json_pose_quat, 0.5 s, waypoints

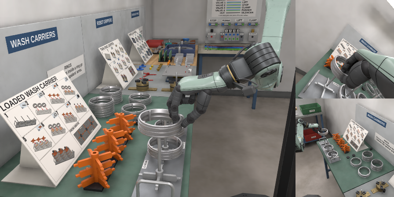R 434 492 222, 34 -4 -94, 93 -10 34, 3, tips 19 43 148, 30 64 150, 9 66 149, -13 52 67. Base. Camera 409 1183 543, 16 -92 -35, -99 -16 -2
{"arm": {"position": [0.434, 0.492, 0.222], "rotation": [0.129, 0.734, 0.657, 0.115], "gripper": 0.003, "thumb": [0.019, 0.043, 0.148], "index": [0.030, 0.064, 0.150], "middle": [0.009, 0.066, 0.149], "ring": [-0.013, 0.052, 0.067]}, "base": [0.000, 0.000, 0.000]}

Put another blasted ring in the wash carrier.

{"arm": {"position": [0.437, 0.494, 0.157], "rotation": [0.128, 0.731, 0.660, 0.118], "gripper": 0.000, "thumb": [0.023, 0.062, 0.141], "index": [0.028, 0.053, 0.145], "middle": [0.007, 0.054, 0.142]}, "base": [0.000, 0.000, 0.001]}
